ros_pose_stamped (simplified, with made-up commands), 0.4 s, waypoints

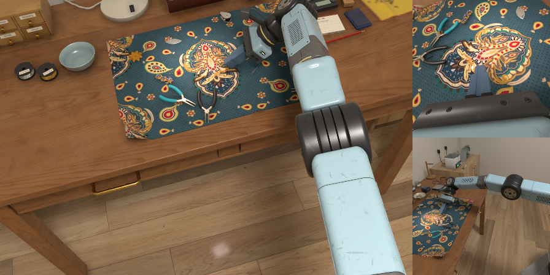R 799 -696 20, 63 42 -65, 56 -83 0, 0. Camera 383 13 873, 34 -45 -83, -86 -50 -8
pose: {position: {x: 0.7986, y: -0.6962, z: 0.0200}, orientation: {x: -0.870, y: -0.264, z: -0.397, w: 0.123}}
gripper: {position: 0.0000}

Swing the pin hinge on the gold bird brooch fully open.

pose: {position: {x: 0.7981, y: -0.6961, z: 0.0276}, orientation: {x: -0.870, y: -0.264, z: -0.397, w: 0.123}}
gripper: {position: 0.0010}
